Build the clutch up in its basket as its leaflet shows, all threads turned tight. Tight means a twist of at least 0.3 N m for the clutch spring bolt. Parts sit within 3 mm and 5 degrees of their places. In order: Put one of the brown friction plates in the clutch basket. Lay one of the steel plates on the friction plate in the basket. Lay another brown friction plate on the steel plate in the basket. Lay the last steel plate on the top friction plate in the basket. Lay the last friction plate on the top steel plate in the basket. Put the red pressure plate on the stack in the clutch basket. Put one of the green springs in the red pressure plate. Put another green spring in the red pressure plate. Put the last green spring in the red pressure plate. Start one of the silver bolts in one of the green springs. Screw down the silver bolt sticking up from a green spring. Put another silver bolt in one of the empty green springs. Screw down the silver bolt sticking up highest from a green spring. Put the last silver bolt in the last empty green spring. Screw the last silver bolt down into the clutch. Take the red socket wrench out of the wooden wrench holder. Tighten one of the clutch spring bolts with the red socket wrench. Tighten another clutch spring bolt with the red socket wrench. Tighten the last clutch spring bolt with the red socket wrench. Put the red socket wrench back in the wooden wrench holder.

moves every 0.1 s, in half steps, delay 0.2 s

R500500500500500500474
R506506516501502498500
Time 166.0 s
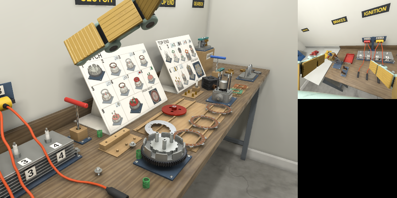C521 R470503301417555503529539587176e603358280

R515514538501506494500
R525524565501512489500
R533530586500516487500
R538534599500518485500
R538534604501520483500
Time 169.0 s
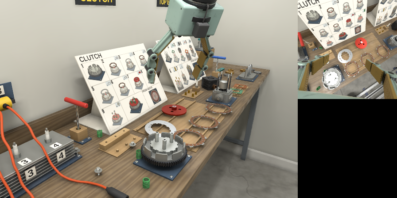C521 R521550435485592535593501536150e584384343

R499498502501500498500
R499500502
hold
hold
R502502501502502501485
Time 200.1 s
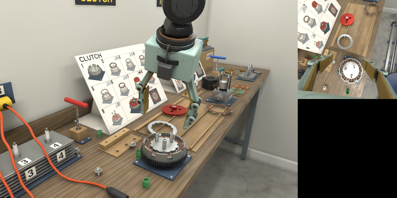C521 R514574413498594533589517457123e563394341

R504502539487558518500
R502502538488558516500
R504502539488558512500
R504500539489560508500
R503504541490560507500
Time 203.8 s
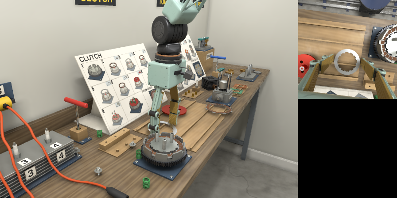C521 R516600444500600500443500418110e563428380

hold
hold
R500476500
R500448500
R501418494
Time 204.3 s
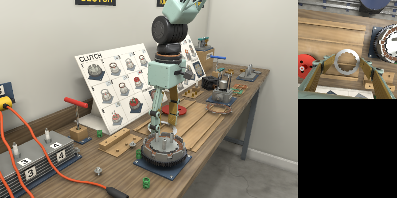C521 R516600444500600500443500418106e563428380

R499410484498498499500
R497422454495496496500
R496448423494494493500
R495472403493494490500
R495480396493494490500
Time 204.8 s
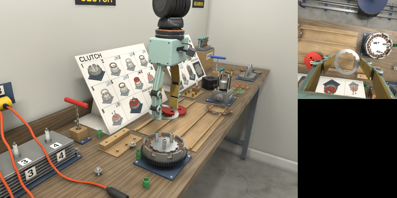C521 R516579438500600500445500417106e568415371

R494486394492492489500
R494488394492492489500
R495492403492494489500
R497498417493494492500
R498518444
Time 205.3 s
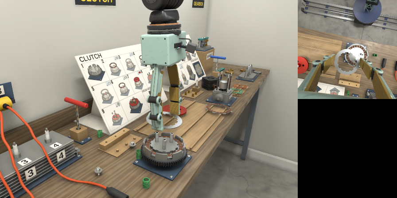C521 R515575413507600497450501413106e564404356

R500538471495498497500
R500538491
R499526497
R500510500
R500506500
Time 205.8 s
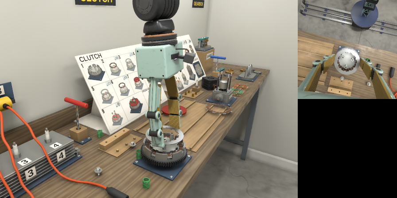C521 R514581400512599494453500412106e559405352

R500502500
hold
hold
hold
R501506498
R501512498
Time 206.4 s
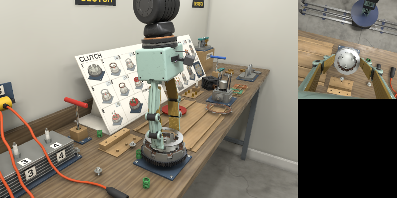C521 R514582400512599494453500412106e558406353

R500514500
R500510500
R500508500
R500506500500500500510
hold
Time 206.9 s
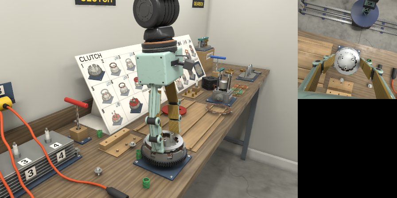C521 R514584400512599494453500412106e557408354

hold
hold
R500500500500500500507
hold
hold
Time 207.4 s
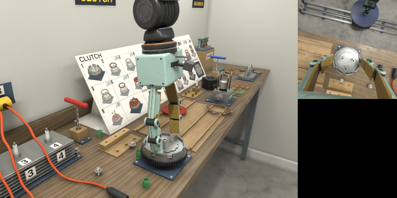C521 R514585400512599494453500412116e557408354

hold
R500474500
R503448504500498500512
R519440526502488496500
R537456553501478494500
R552482573501470489500
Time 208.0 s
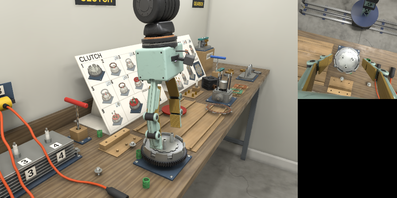C521 R514579400512599494453500412132e559405352

R560504583503466488500
R559518587503464488500
R563516587503464488500
R563514587506462487500
R561518588506462487500
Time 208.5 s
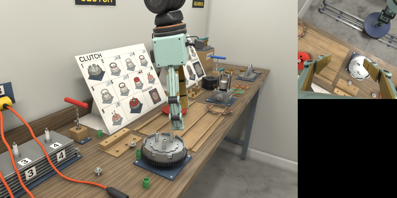C521 R527575419520598499479503402135e565406359

R561516586506464487500
R562516589506464487500
R561516586508462488500
R561516588508462488500
R561514586508462488500
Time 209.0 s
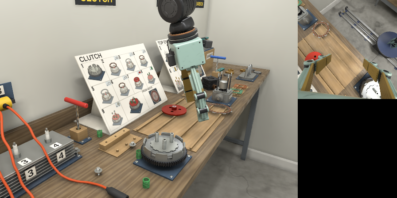C521 R544579442527596509514505401135e570412370

R561516588508462488500
R561516588508464488500
R561514588508464488500
R561516586506462487500
R560516585506462487500
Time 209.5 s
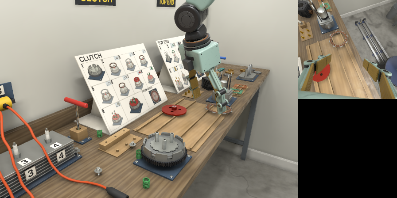C521 R560583465531593522547505412135e576417379

R559516582507464490500
R554512578507466490500
R545514565506472492500
R532518550505478494500
R519518526506488496500
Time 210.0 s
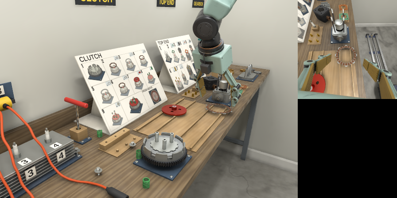C521 R576586488530589534574500432135e585423389

R507520510
hold
R500508500
hold
hold
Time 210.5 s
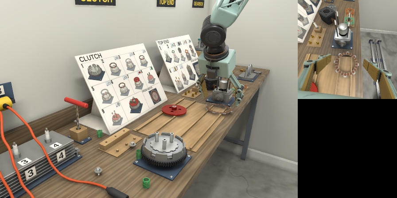C521 R581591494529587539580500440135e588426393

hold
hold
R500516500499498502496
R500528500
R499534502
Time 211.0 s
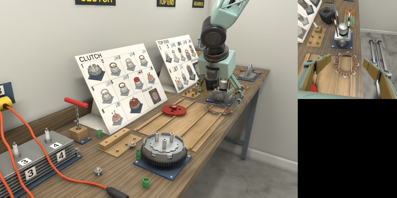C521 R581591494529587539580500440135e587427393

R497528501500498500500
R498518499
R501512498
R500506500
R500504500
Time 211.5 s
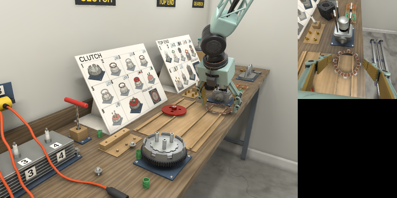C521 R581598494528587539581500441131e587431395

hold
R500500500500500500476
hold
hold
hold
hold
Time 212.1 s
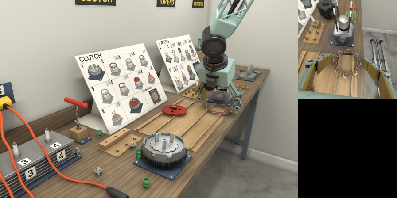C521 R581599494528587539581500441130e587432396

hold
hold
hold
R492486489500496500500
R481472474500494500500
R463468447500488500500
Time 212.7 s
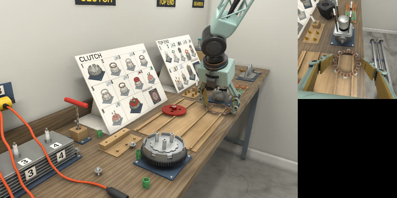C521 R581599494528588539581500441119e587432396

R448476427498482499500
R440480415498480499500
R440478415498480499500
R440482417496480500500
R440482415496480500500
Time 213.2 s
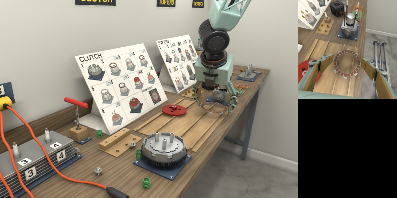C521 R570592480523587544588501453119e582420385

R440480415496480500500
R440480415496480500500
R440480417496480500500
R440482417496478500500
R440480417497478501500
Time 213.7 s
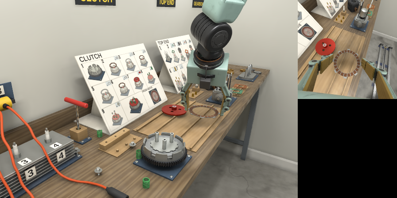C521 R553587457514587547596500471119e574410370

R440482415497480501500
R440480415497480501500
R440482415496478498500
R440482417496478498500
R440480417497480501500
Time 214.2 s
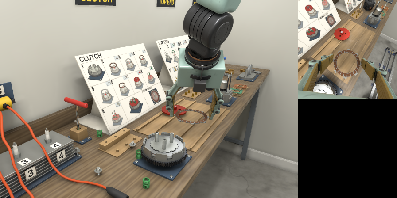C521 R537581434504587549600500491119e567401355

R440480417497480501500
R441480418497478501500
R445486424497480501500
R452492433497482501500
R466514455497488501500
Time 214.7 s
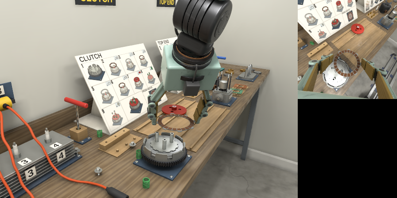C521 R522576413496587549600499509119e562394339

R483534479497494501500
R493538497
R498524499
R500512500
hold
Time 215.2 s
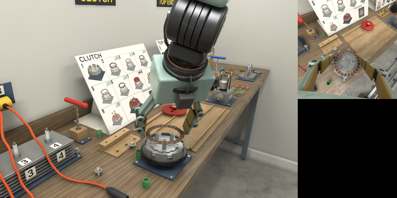C521 R513580401491588547598499520119e556396335

hold
R499500502
hold
hold
hold
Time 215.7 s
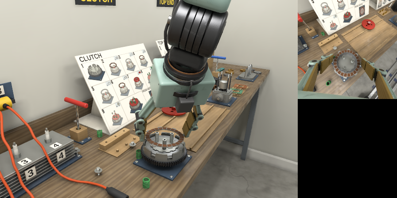C521 R513582401490588547598500520119e555397336

R500506500500498500500
R500514500
R500518500
R500516500
R500512500
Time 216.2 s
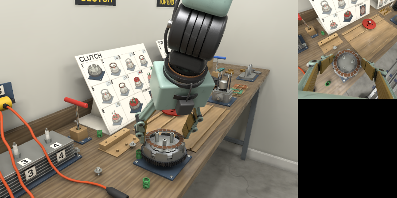C521 R513584401490588547598500521119e554398337

R500508500500500500510
R500504500499500502508
hold
R500500500500500500500
R500500500500500500506
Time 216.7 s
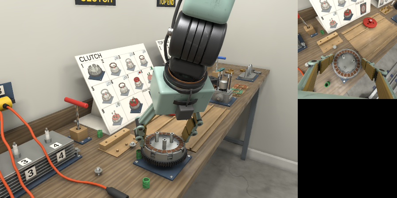C521 R513586401490588547598501521126e552401338

R500500500
hold
hold
hold
hold
R501478507500500500488
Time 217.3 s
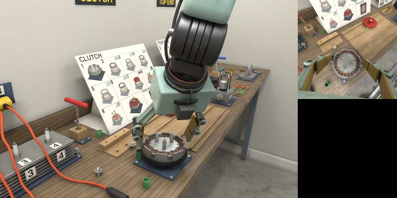C521 R513586401489588547598501521135e553400338

R504460520500502500500
R512470554500504500500
R518496590500506500500
R521510607500508500500
R521508607502510501500
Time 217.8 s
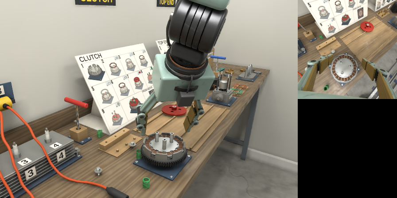C521 R514581409491588547598500519123e557397339

R520508609503510499500
R522508609503508499500
R521506607503508499500
R520508609504508500500
R520508609504508500500
